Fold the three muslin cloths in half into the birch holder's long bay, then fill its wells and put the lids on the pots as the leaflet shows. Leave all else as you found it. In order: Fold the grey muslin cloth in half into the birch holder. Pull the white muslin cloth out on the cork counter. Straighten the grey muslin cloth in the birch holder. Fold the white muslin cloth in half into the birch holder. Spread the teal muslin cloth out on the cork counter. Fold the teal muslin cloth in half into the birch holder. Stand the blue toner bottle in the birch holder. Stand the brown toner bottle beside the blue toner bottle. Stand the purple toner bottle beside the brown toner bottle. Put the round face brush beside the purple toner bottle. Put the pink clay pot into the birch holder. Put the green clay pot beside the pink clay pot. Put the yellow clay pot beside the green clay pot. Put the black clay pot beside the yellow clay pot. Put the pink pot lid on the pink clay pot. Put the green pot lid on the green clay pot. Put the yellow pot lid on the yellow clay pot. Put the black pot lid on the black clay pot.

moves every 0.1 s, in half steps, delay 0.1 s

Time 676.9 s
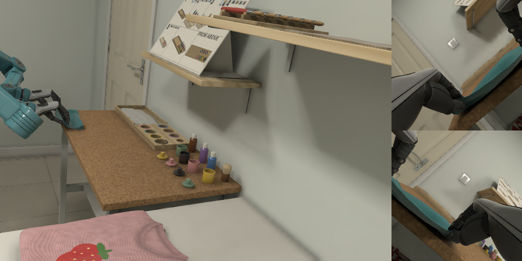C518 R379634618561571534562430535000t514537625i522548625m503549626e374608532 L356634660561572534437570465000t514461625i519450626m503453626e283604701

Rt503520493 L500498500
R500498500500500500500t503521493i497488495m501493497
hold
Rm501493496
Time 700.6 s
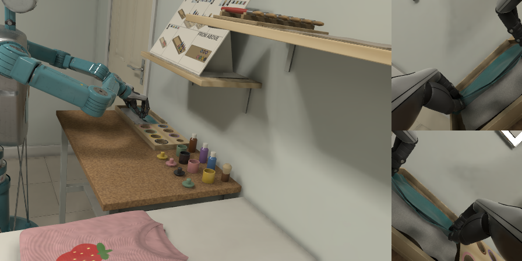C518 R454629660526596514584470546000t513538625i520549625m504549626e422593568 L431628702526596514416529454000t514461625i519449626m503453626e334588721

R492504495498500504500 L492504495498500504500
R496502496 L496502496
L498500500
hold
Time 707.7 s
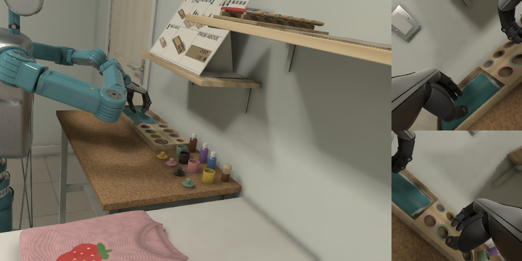C518 R457611620515599508586483548023t515527624i521566626m504566625e442586537 L433611663516598509414518453023t515472624i521435625m504434625e348579699

B503461500
B502474500
B501489500
hold
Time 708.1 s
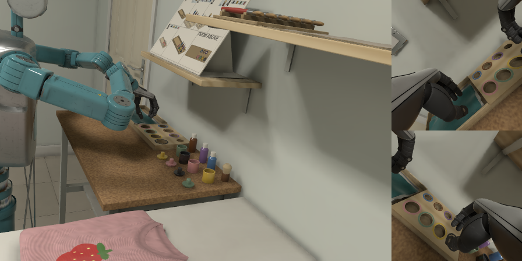C518 R465611607515599509586483548023t515527624i521566626m504566625e452586521 L442611650515598509414518453023t515472624i521435625m504434625e358579683

hold
hold
hold
hold
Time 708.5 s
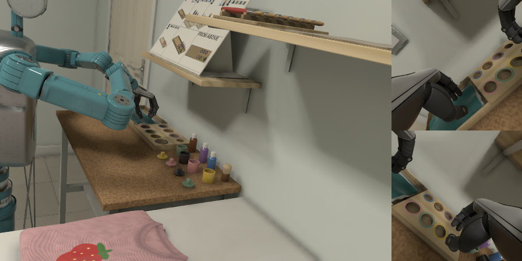C518 R465611608515599508586483548023t515527624i521566626m504566625e452586522 L441611651516598509414518452023t515472624i521435625m504434625e358579683

hold
R500498500 L500498500
Re502502502 Le502502502
R500498500e506508504 L500498500e506508504
Re511514507 Le508514505
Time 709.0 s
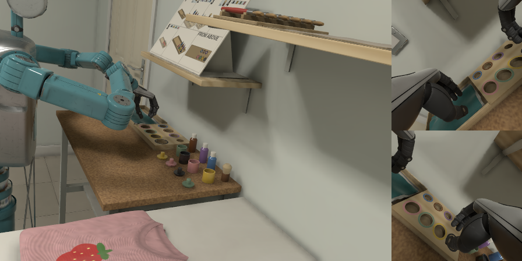C518 R465611608515598508586483548023t515527624i521566626m504566625e452586522 L441611650516598509414518452023t515472624i521435625m504434625e358579683

R500498500e513518509 Le511518507
Re515520511 L500496500e515520507
Re517522513 Le517522509
Re517524515 Le517522509
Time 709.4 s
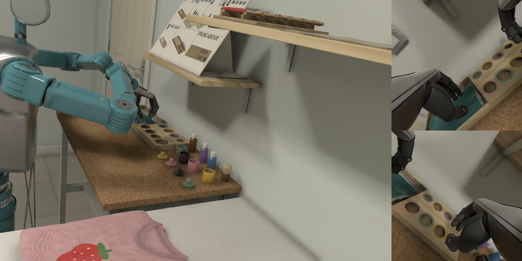C518 R465611607515598508586483548023t515527624i521566626m504566625e455591524 L441611651516598509414518452023t515472624i521435625m504434625e361584685

R500500500e515522515 L500500500e517522507
Re513518513 Le515520507
R500500500e511516511 L500502500e512516505
R500502500e509512509 Le510512503
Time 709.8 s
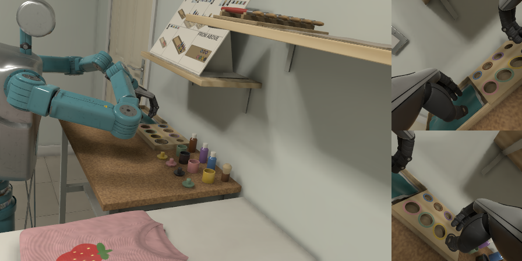C518 R465611607515598508586483548023t515527624i521566626m504566625e458594526 L441611651516598509414518452023t515472624i521435625m504434625e363587686

R500502502e506508506
hold
hold
hold
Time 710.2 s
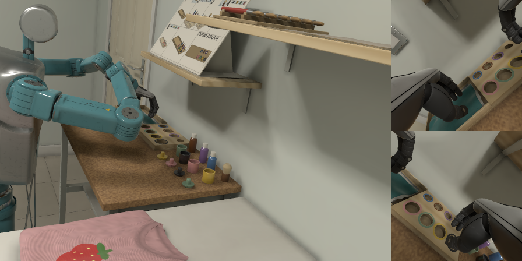C518 R465611608515598508586483548023t515527624i521566626m504566625e459596528 L441611651516598509414518452023t515472624i521435625m504434625e365589687

hold
hold
R507502491502504500500t500499500i500502500m500502500 L496502504500502500500
R517502483502510502500t500493500i500507500m500507500 L493500509500504500500
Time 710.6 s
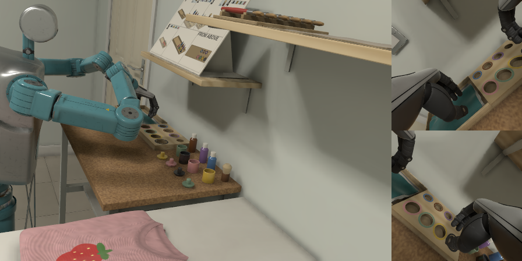C518 R465611608515598508586483548023t515527624i521566626m504566625e459596528 L441611651516598509414518453023t515472624i521435625m504434625e365589687

R526504474504516502500t500488500i500512500m500512500 L487500513500506500500
R535504465506520502500t500488500i500511500m500511500 L483500517500508500500
R547506454508526503500 L478500524500512500500
R554506448510532503500 L474500528500514500500
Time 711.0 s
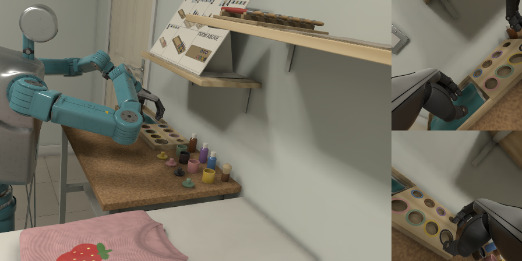C518 R471612601515598510592482536046t515516624i521578626m504578625e459597523 L438611654516598508411518457023t515472624i521435625m504434625e360590689

R556508446510534503500t500499500 L472502530500514500500
R556506446510532503500e499504456 L472502532500514500500
R556508444510532503500e497502458 L472500532500514500500
R556506444510534503500e495504462 L472500530500514502500
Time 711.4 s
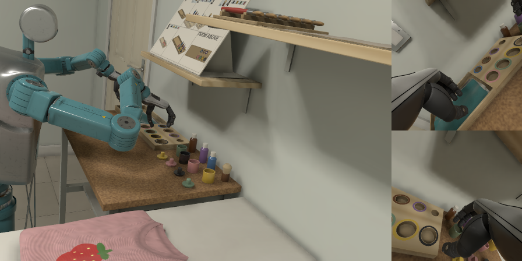C518 R483614590515598514598483512050t515514624i521579626m504579625e459599514 L432611660517598506407518467023t515472624i521435625m504434625e349590694

R556508446510534503500e495506466 L474500530498514502500
R558508445510532503500 L474500530498514500500
R558506445510532503500 L472500530500514500500
R556506444510534503500 L472500530500514500500
